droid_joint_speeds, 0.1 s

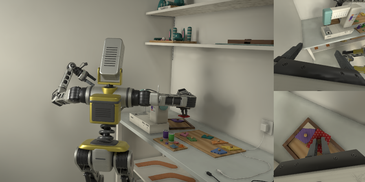R joints 75 73 -74 85 -109 66 32, 535 -491 90, 46 -14 -88, -29 -96 0, 14. L joints 63 45 -13 90 -79 99 -47, 489 238 317, 28 -77 -57, -96 -18 -23, 110. Torso joints 321. Base. Camera -1688 -405 646, 98 13 -17, 14 -99 3

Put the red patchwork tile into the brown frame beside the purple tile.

[0.27, -0.20, -0.39, -0.33, 0.63, -0.25, -1.32, 1.00, -0.04, 0.01, 0.01, 0.01, 0.00, -0.02, -0.02, 0.00, 0.011, 0.000, 0.000, 0.00]
